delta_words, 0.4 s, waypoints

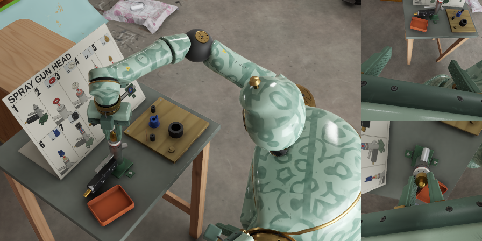R -186 970 793, 0 100 0, 100 0 -10, 22. L 40 809 382, -47 65 60, 79 1 62, 110. Base. Camera 1125, 0 75 66, 100 -1 0

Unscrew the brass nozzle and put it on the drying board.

R right 1 up 1 ccw 29 close 11 L right 0 B500500500
